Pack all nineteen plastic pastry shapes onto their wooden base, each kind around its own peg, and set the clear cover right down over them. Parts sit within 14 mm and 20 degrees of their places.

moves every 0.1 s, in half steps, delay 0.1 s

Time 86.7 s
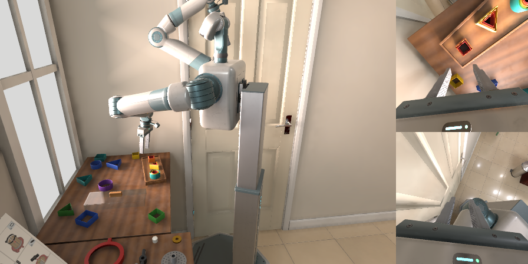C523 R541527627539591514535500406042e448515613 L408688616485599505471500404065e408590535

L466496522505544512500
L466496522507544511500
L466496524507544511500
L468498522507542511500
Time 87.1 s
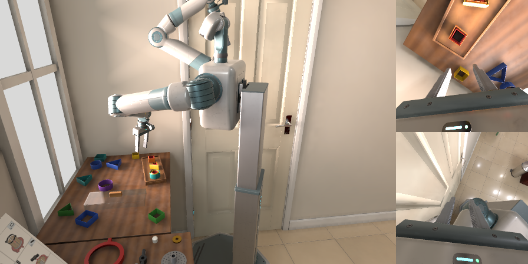C523 R541527627539591514535500406042e448515613 L402688620481597513447500415065e407588534

L468500524509542511500
L468500524509544511500
L468502524509544509500
L472504524510544507500
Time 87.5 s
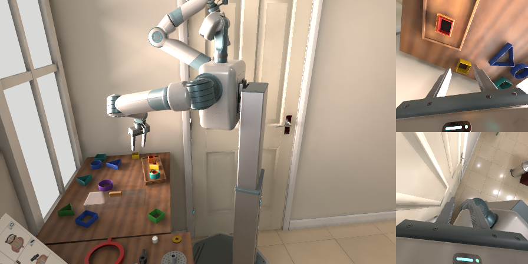C523 R541527627539591514535500406042e448515613 L396688625479595523426500433065e407588533

L472508522512544507500
L474512522512544507500
L476516520512544507500
L483520517512544505500
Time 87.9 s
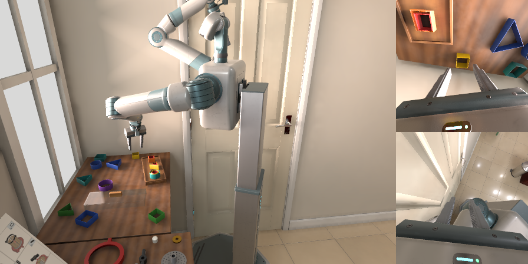C523 R541527627539591514535500406042e448515613 L391690629484593533411500455065e406590530

L489524513514540505500
L495518508510528503500
L500508502506514502500
hold
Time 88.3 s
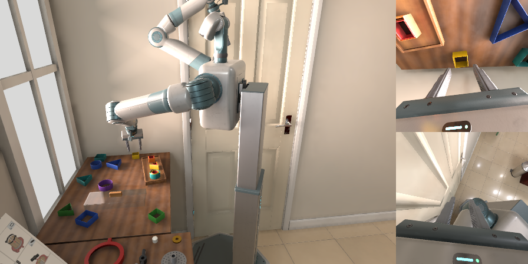C523 R540527627539591514535500406042e448515613 L389694632490590542403501475065e406594528

hold
hold
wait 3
L504498496
hold
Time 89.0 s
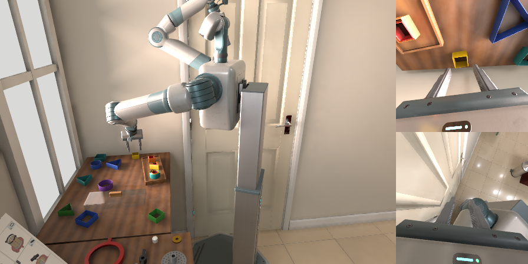C523 R541527627539591514535500406042e448515613 L389694632490590543403500476065e406595527

hold
hold
L504526500
L504552502498502500500
L506562502
